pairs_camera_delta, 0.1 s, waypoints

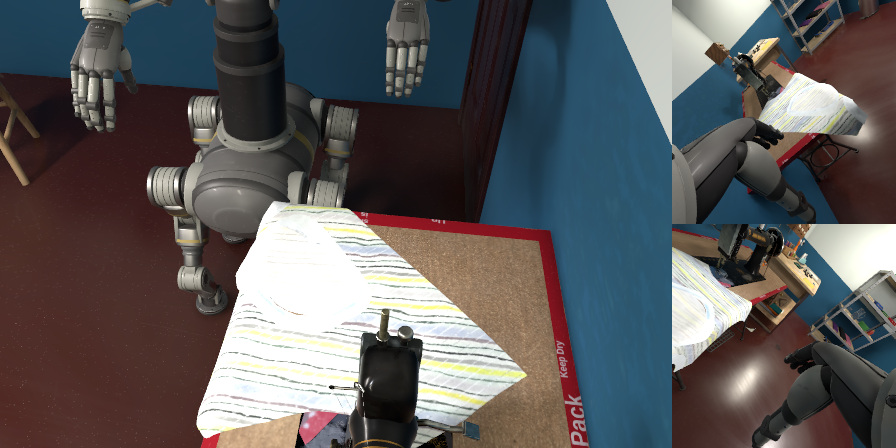R -314 -172 879, -1 72 69, -13 69 -72, 81, tips 13 -10 103, 18 89 104, 3 90 105, -11 90 102, -24 88 86. L 96 -243 981, -1 72 69, 13 -69 71, 81, tips 13 10 103, 18 -89 104, 3 -89 105, -11 -90 102, -24 -88 86. Camera 1472, 1 -72 -69

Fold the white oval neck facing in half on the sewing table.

noop
